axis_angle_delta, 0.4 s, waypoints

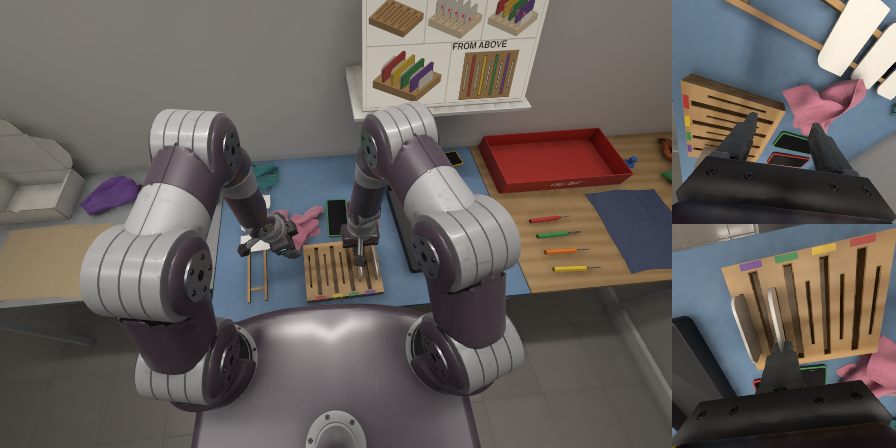R 369 -84 884, 1 0 -100, -7 100 0, 3. L 390 105 912, 22 -21 -95, 94 31 15, 72. Base. Head -3 60. Camera 9 -3 1672, 49 -3 -87, -5 -100 0

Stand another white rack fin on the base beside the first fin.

right position: 0.0 0.0 0.0; gripper: 0.0
left position: 1.3 3.0 -0.3; rotation: 0.72 -0.56 -0.42 18.4
head: -0.1 -0.1
